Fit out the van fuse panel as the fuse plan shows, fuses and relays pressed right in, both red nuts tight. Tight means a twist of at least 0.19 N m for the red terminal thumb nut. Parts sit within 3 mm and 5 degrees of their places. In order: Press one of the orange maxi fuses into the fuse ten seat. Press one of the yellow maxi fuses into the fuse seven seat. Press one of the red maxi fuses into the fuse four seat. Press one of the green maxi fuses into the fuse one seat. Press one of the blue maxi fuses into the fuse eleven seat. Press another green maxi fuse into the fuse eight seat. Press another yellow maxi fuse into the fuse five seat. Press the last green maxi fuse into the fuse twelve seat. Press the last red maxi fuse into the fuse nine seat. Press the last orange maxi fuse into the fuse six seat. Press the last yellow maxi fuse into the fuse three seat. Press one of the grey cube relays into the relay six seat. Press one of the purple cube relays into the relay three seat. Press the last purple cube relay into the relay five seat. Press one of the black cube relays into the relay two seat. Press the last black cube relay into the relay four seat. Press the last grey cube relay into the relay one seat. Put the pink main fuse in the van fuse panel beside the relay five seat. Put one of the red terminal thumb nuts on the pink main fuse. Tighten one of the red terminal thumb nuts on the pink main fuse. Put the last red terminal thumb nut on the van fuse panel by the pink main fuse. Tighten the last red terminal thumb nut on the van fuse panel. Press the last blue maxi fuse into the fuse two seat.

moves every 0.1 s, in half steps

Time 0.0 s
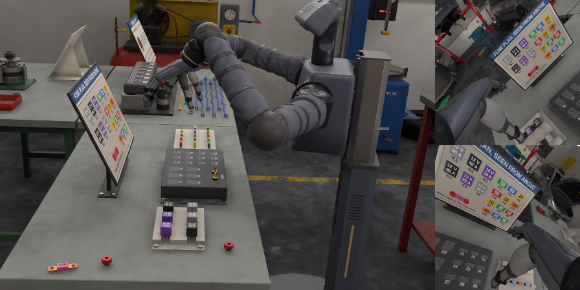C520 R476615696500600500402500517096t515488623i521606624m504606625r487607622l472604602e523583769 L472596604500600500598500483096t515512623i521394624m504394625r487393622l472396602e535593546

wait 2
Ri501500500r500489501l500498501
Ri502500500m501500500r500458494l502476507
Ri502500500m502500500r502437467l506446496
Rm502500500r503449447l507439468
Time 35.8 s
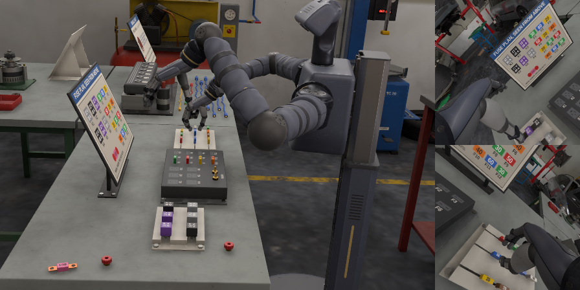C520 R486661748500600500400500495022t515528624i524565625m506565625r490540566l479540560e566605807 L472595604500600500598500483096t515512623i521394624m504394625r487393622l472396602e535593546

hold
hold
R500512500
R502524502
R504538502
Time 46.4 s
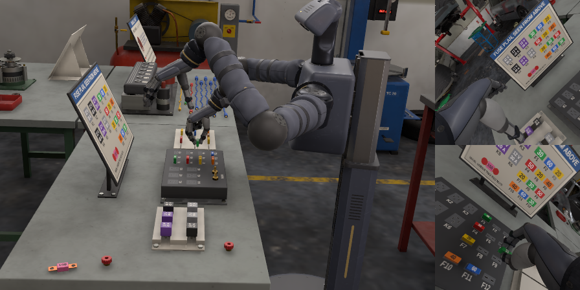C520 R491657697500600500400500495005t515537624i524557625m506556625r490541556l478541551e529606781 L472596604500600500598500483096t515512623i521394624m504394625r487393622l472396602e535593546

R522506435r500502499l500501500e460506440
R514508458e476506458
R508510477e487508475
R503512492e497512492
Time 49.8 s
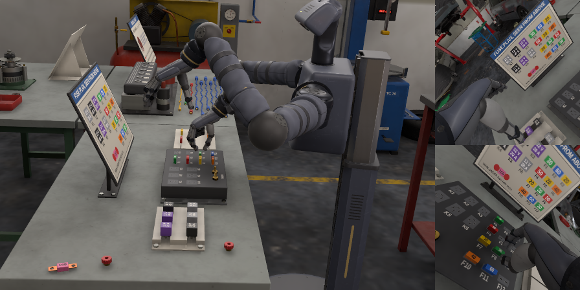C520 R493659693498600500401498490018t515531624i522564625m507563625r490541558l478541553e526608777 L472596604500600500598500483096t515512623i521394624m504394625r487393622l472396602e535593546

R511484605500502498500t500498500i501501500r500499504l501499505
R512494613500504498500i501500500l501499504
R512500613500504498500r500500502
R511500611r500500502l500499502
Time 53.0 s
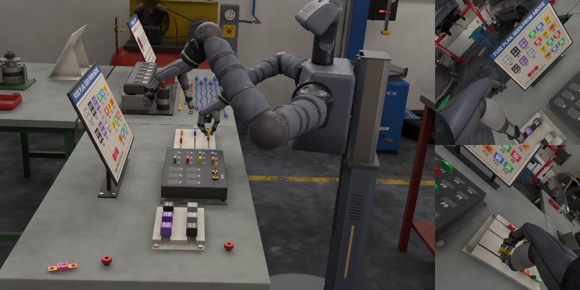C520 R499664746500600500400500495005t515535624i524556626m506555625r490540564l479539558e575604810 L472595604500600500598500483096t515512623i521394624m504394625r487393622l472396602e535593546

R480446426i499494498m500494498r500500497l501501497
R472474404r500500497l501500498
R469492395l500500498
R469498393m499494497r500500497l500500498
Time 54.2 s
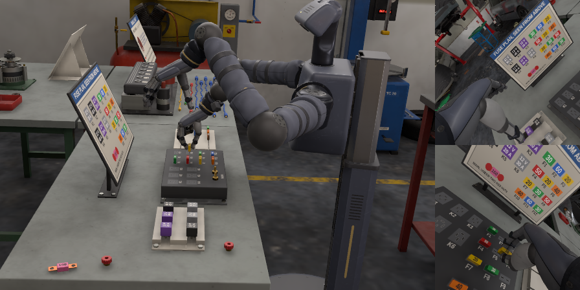C520 R483658689501600500400501495004t515536624i524556625m506555625r490542557l478541551e522606771 L472596604500600500598500483096t515512623i521394624m504394625r487393622l472396602e535594547

R497512492
R498510498
hold
hold
R502500502
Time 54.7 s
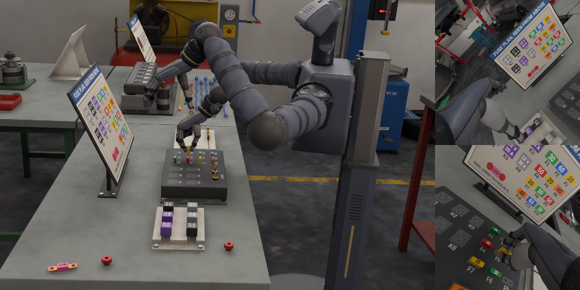C520 R482660688500600500400500495004t515536624i524556625m506555625r490542556l478541551e522607769 L472596604500600500598500483096t515512623i521394624m504394625r487393622l472396602e535594547

hold
hold
R498504500500498504500
R498510500501496506500
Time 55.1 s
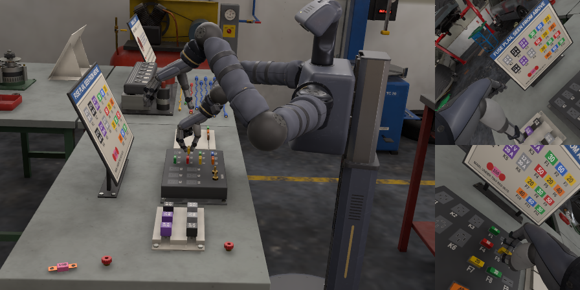C520 R482660688499600500400499495004t515536624i524556625m506555625r490542556l478541551e522607770 L472596604500600500598500483096t515512623i521394624m504394625r487393622l472396602e535594547

R498514500
R498514500498498500500
R500510500
hold
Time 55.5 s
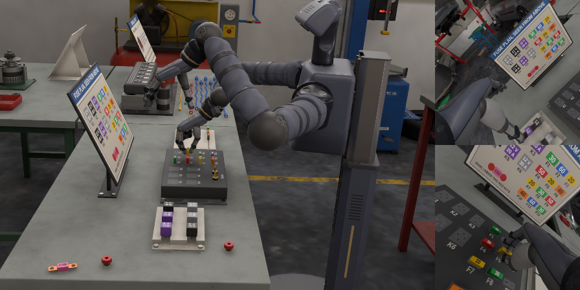C520 R482662688498600499400497493004t515536624i524555625m506555625r490542556l478541551e522608770 L472595604500600500598500483096t515512623i521394624m504394625r487393622l472396602e535593547

hold
hold
R500498500
R502488500
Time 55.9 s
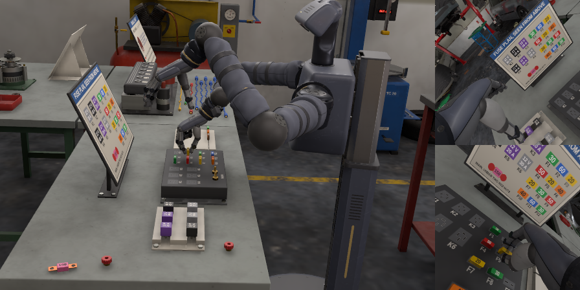C520 R482662688498600499400498493004t515536624i524555625m506555625r490542556l478541551e522608770 L472595604500600500598500483096t515512623i521394624m504394625r488393622l472396602e535594547

R500482500
R500482500
R500492500
R500502500t500510497i499494498r500501500
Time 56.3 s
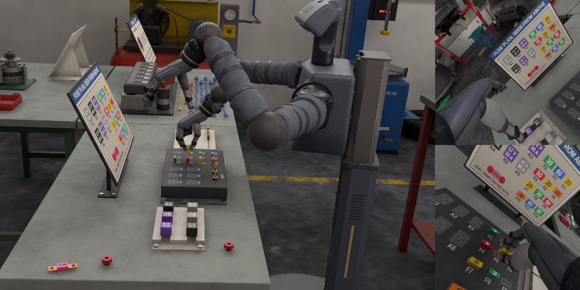C520 R482659688498600499400498493004t515536624i524556625m506555625r490542556l478541551e522607770 L472595604500600500598500483096t515512623i521394624m504394625r487393622l472396602e535594547

hold
hold
hold
R502506500500500504500
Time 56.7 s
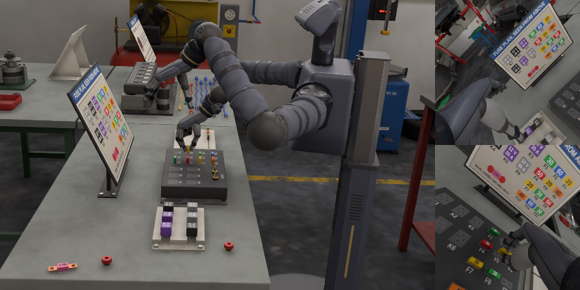C520 R482659688498600499400498493005t515535624i524555625m506555625r490543556l478541551e522607770 L472596604500600500598500483096t515512623i521394624m504394625r487393622l472396602e535594547

R502514500501500506500
R502518500
R500516500498500502500
hold
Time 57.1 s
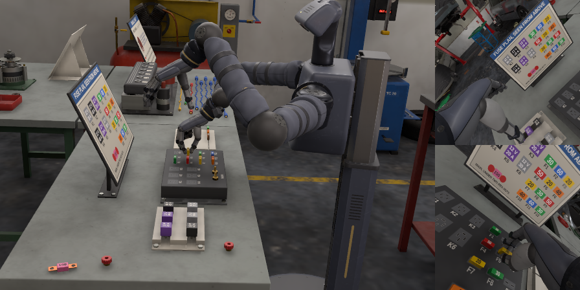C520 R481662688495600499400495493004t514536624i524555625m506555625r490543556l478541551e522609770 L472595604500600500598500483096t515512623i521394624m504394625r487393622l472396602e535593547

hold
R500508500
hold
hold
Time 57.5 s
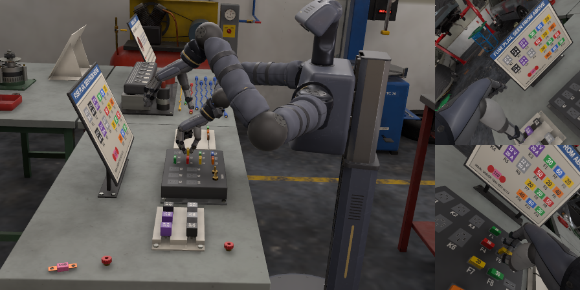C520 R481662688494600499400494493004t514536624i524555625m506555625r490543556l478541551e523609771 L472595604500600500598500483096t515512623i521394624m504394625r487393622l472396602e535594547

R502498500
R502488500
R500482500
R500482500
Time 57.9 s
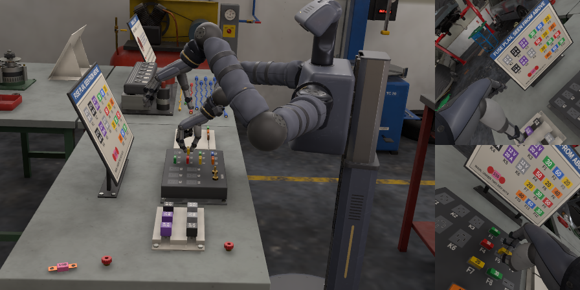C520 R482660688495600499400495493004t514535624i524555625m506555625r490543556l478541551e522608771 L472596604500600500598500483096t515512623i521394624m504394625r487393622l472396602e535594547

R500492500
R500502500
hold
hold
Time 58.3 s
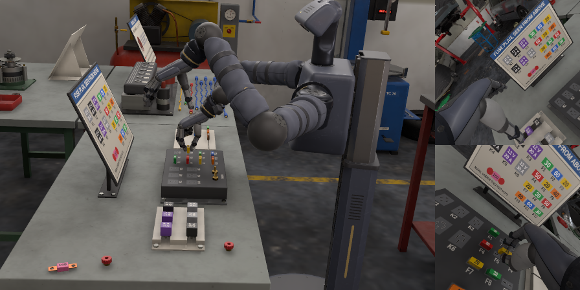C520 R482659688495600499400495493004t514535624i524555625m506555625r490543556l478541551e522607771 L472595604500600500598500483096t515512623i521394624m504394625r487393622l472396602e535594547

hold
R500506500500504500500
R500514500500508500500
R498518500
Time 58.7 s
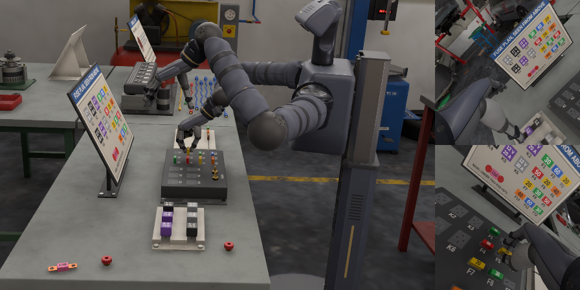C520 R482661688495600499400495496004t514535624i524555625m506555625r490543556l478541551e522608770 L472595604500600500598500483096t515512623i521394624m504394625r487393622l472396602e535594547

R498516502
R500510502500502502500
hold
Rt502511497i498494498m500495498
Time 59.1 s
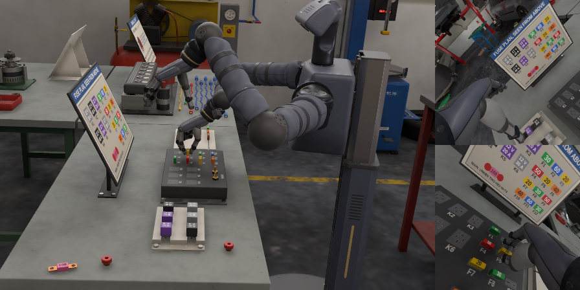C520 R481663688494600499400494497004t514535624i524555625m506555625r490543556l478541551e522609770 L472595604500600500598500483096t515512623i521394624m504394625r487393622l472396602e535594547

R500504500
Rt502514496i498492497m500493497
R500510500t503523491i498488494m499489494l500500501
R500518500t504529487i497485493m499486492
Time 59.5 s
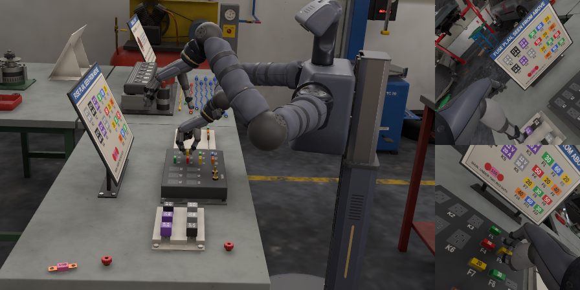C520 R481663688494600499400494497004t514536624i523554625m506555625r490543556l478541551e522609769 L472595604500600500598500483096t515512623i521394624m504394625r487393622l472396602e535594547

R500524500i497485493
R500524500t504529487m500486493
R500526502m499486493l500500499
R500526502
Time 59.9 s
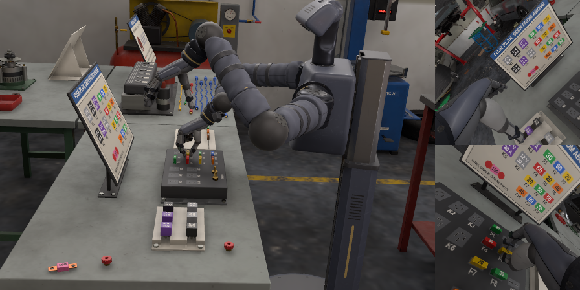C520 R481665688493600499400493498003t515536624i524554625m507554625r490543556l478541551e522611769 L473595604500600500598500483096t515512623i521394624m504394625r487393622l472396602e535593547

hold
R500520500
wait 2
R500508500t502515495i498493498m501492497
R500496500t499500500i500499500m500499500
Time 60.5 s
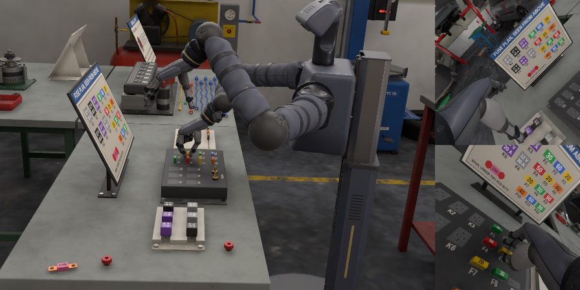C520 R482665688493600499400493498003t514536624i524554625m505555625r490543556l478541551e522611769 L473595604500600500598500483096t515512623i521394624m504394625r487393622l472396602e535594546

R498494500t500498500i500501500m500501500
R500492500t500498499i500502499m499502499
R503480506t500498499i500504499m499504499
R504466516t501494500i500509500m500508500r500499502l500499501
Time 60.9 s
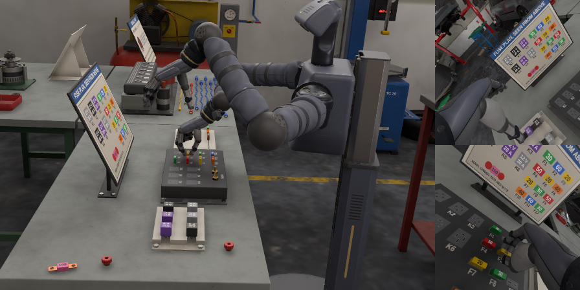C520 R481664688494600499400494497008t514533624i524556625m505557625r490543556l478541551e522609770 L472596604500600500598500483096t515512623i521394624m504394625r487393622l472396602e535594547

R507466548r500500504l501498505
R512472581t501497501m502505501r500499504l501499504
R516486603500500498500l501498504
R517496611i500501500m501502500r500497504l501499504
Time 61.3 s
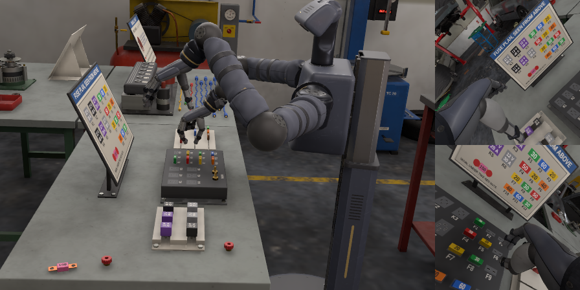C520 R484657704494600499400494497021t515528624i524565625m506564626r490542560l478539555e531605784 L472596604500600500598500483096t515512623i521394624m504394625r488393622l472396602e535594547

R517500613500498498500r500498504
R517500611502498496500r500499504l500501503
R517500611l500500501
R517500611500498498500r500500502l500500501
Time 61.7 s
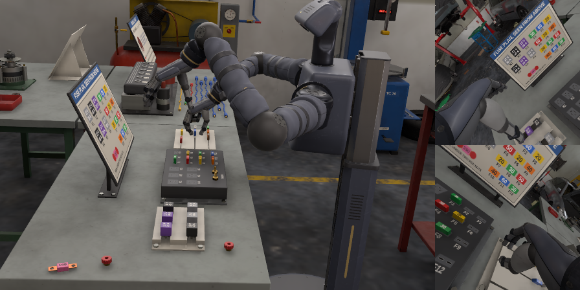C520 R488657728496600500400496497022t515528624i524565625m506566625r490540565l479539559e552603801 L472596604500600500598500483096t515512623i521394624m504394625r487393622l472396602e535594547

R517500611500498496500
R517500611
R515500611502500498500
R517500611502498498500
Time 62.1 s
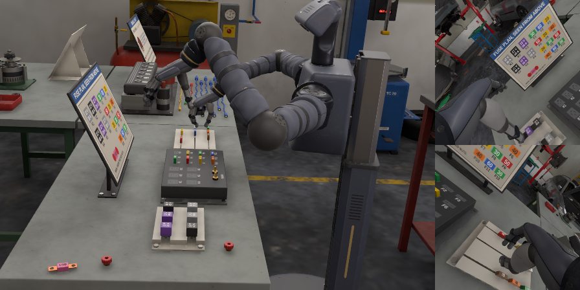C520 R492657749498600499400498496022t515528624i524565625m506566625r490540566l479539559e575602810 L472595604500600500598500483096t515512623i521394624m504394625r487393622l472396602e535594547

R517500611
R517500609500500498500
R514502597
R512506581500500498500
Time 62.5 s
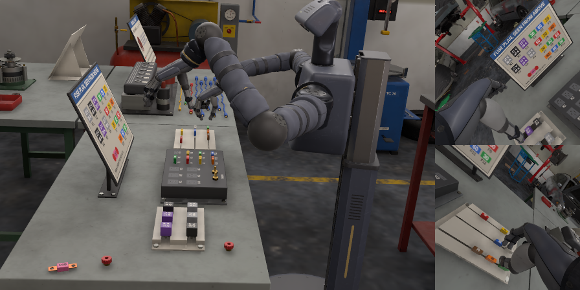C520 R496657773499600500400499495022t515528624i524565625m506566625r490540566l479539559e593601812 L472595604500600500598500483096t515512623i521394624m504394625r487393622l472396602e535594547

R508512556
R505514532
R503514512
R500512502502500500500
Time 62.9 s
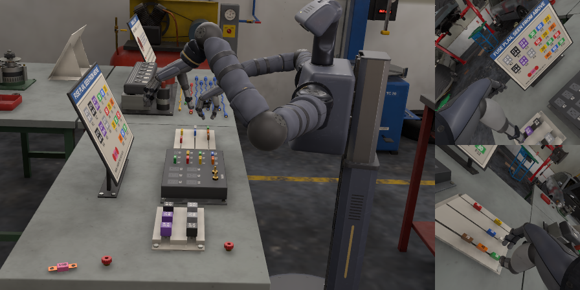C520 R498660784500600499400500495022t515528624i524565625m506566625r490540566l479539559e597601812 L472595604500600500598500483096t515512623i521394624m504394625r487393622l472396602e535594547

hold
hold
hold
R504510500
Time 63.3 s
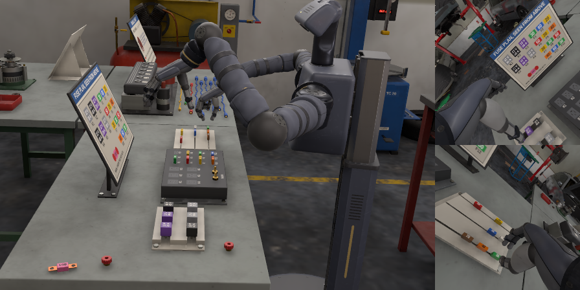C520 R497661783500600500400500495022t515528624i524565625m506566625r490540566l479539559e596601812 L472595604500600500598500483096t515512623i521394624m504394625r488393622l472396602e535594547

R506524499500498500500
R506538499
R504546500t500503500i500497500m500496500
R502538500t501504499i499499500m500498499
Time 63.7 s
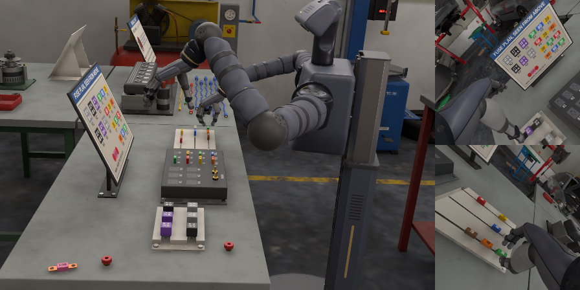C520 R499668783500600500400500494021t515529624i524565625m506565625r490540566l479539559e596602812 L472595604500600500598500483096t515512623i521394624m504394625r487393622l472396602e535594547

R502526500t501508498i499497499m500496498r500500498l500501498
Rt500504500i500496500m500495500r499500500l500501500
R500506500i500497501m500497501l500500501
Rt499501501i500498501m500497501r500500501
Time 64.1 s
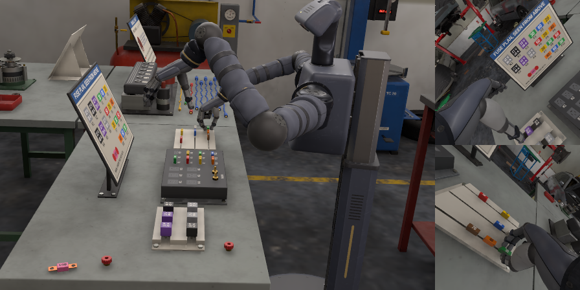C520 R499672783500600500400500494011t515535624i524561625m506560625r490540566l478539559e596602812 L472595604500600500598500483096t515512623i521394624m504394625r487393622l472396602e535594547

Rt500503500i500495500m500495500
Rt500504500i500494500
R502496498t500502500i500494500m500495500
R502482498t500503499i500499499m500499499
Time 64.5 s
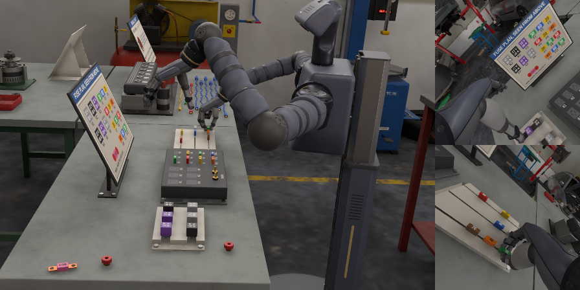C520 R499672783500600500400500494006t515535625i524557626m506556626r490540566l478539560e596602812 L472596604500600500598500483096t515512623i521394624m504394625r487393622l472396602e535594547

R500466496t501508497i499498498m500498498r500500498l501500498
R502442482t502513495i499497497m500496497r500500497
R504430461i499496498l501501497
R505446429t501510497i499494499m500494498r500500497l501500497
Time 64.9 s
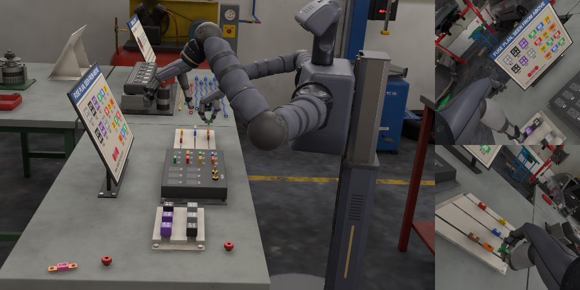C520 R499661779500600500400500494005t515538624i524558625m506557625r490540564l479539558e597601812 L472595604500600500598500483096t515512623i521394624m504394625r487393622l472396602e535594547

R506472405r500500497l501500497e460492500 Le500500502
R505490395i499494498r500500497l500500498
R505496395m499495497r500500497l500500498
R509502393
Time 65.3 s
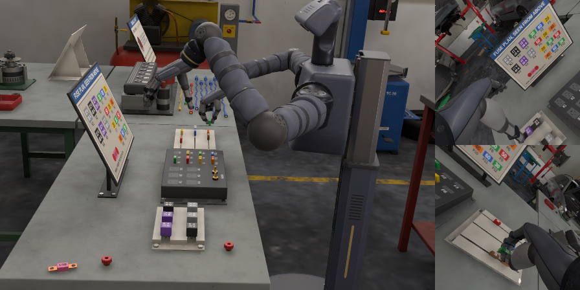C520 R500657760500600500400500494005t515537624i524557625m507556625r490540560l479539555e585600812 L472596604500600500598500483096t515512623i521394624m504394625r487393622l472396602e535594547

R509500393r500501497l500501498
R507500393
R507500393
R507500393m500495498r499501499l500501499e389508453
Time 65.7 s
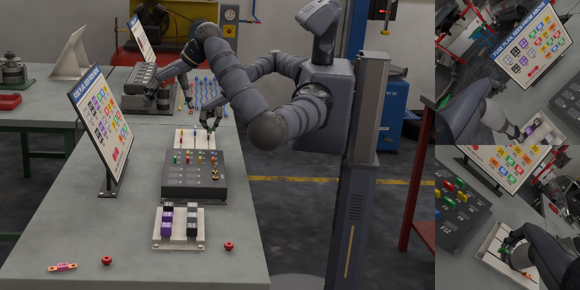C520 R501657737500600500400500494005t515537624i524557625m506556625r490541558l479540552e565603807 L472595604500600500598500483096t515512623i521394624m504394625r487393622l472396602e535594547

R507500393500502500500e386506443
R508500397e388506429
R508502403r500501499l500501499
R506502419
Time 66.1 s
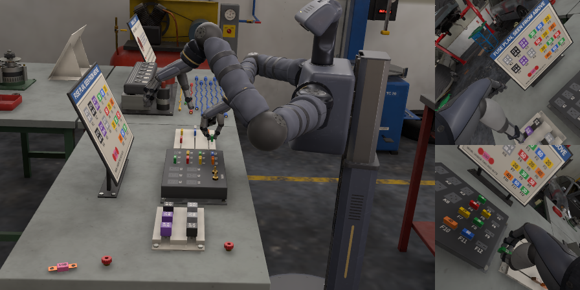C520 R503657711500600500400500495005t515537624i524557625m506556625r490542557l478541552e541604793 L472596604500600500598500483096t515512623i521394624m504394625r487393622l472396602e535594547

R506504437
R504508459
R504510478
R501510490
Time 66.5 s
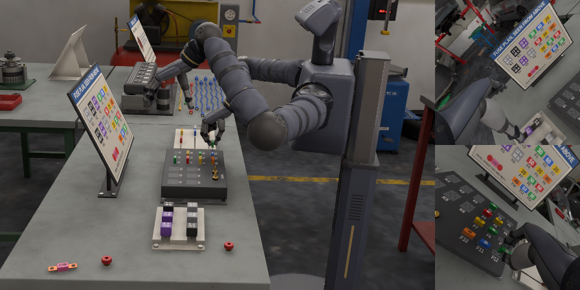C520 R504658701500600500400500495005t515537624i524557625m506556625r490542556l478542551e532606784 L472596604500600500598500483096t515512623i521394624m504394625r487393622l472396602e535594547

R500510498
R500506500
hold
hold
